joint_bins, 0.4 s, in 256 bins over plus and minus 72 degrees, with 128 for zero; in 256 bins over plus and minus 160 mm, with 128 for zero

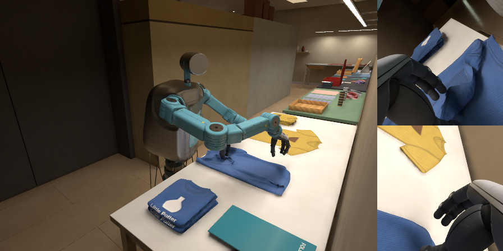R joints 88 33 -74 84 75 -60 4, 621 -109 902, 0 0 -100, 71 70 0, 45, tips 15 17 124, 21 77 125, 4 77 125. L joints 59 21 -68 110 81 -59 -34, 346 -79 836, -8 -26 -96, 26 93 -28, 45, tips 15 -17 124, 21 -77 125, 4 -76 126. Torso joints 229. Base. Camera 515 -1187 1413, -31 89 -34, 95 32 -1

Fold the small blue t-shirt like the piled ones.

128 128 128 128 128 128 128 119 128 128 128 128 128 128 128 128 128 128 133 130 130 131 126 125 119 128 128 128 128 128 128 128 128 128 128 128 128 128
